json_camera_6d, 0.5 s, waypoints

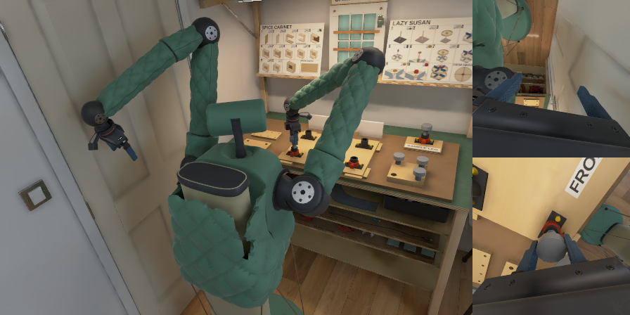R 314 -92 1755, 14 85 52, 16 50 -85, 49. L -436 -21 1252, 20 61 77, -82 -33 47, 110. Base. Camera 991, -14 -85 -51
{"right": {"position": [0.314, -0.092, 1.755], "rotation": [0.978, -0.198, 0.067, 0.160, 0.496, -0.853], "gripper": 0.049}, "left": {"position": [-0.436, -0.021, 1.252], "rotation": [-0.537, 0.722, -0.436, -0.820, -0.325, 0.472], "gripper": 0.110}, "base": [0.000, 0.000, 0.000]}

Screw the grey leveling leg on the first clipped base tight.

{"right": {"position": [0.314, -0.090, 1.756], "rotation": [0.699, 0.283, -0.657, -0.702, 0.450, -0.553], "gripper": 0.039}, "left": {"position": [-0.437, -0.021, 1.253], "rotation": [-0.538, 0.722, -0.436, -0.819, -0.325, 0.472], "gripper": 0.110}, "base": [0.000, 0.000, 0.000]}
